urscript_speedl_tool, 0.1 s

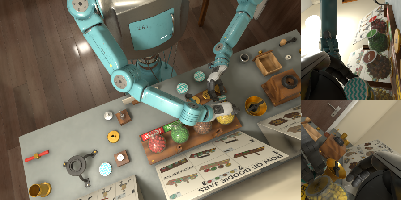R 267 898 269, 37 93 6, 91 -37 16, 45, tips 15 17 125, 21 77 125, 4 77 125. L 255 917 349, 24 40 -88, 70 56 45, 49, tips 15 -14 124, 21 -78 125, 4 -78 125. Base. Camera 1853, -5 94 35, 100 6 0

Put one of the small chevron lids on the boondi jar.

speedl(in_tool([0.000, 0.000, 0.000, 0.00, 0.00, 0.00]), a=5) # right
rq_move(136) # right
set_thumb([0.000, 0.000, 0.000]) # right
set_index([0.000, 0.000, 0.000]) # right
set_middle([0.000, 0.000, 0.000]) # right
speedl(in_tool([0.000, 0.000, 0.000, 0.00, 0.00, 0.00]), a=5) # left
rq_move(163) # left
set_thumb([0.000, 0.000, 0.000]) # left
set_index([0.000, 0.000, 0.000]) # left
set_middle([0.000, 0.000, 0.000]) # left
set_base([0.000, 0.000, 0.00])
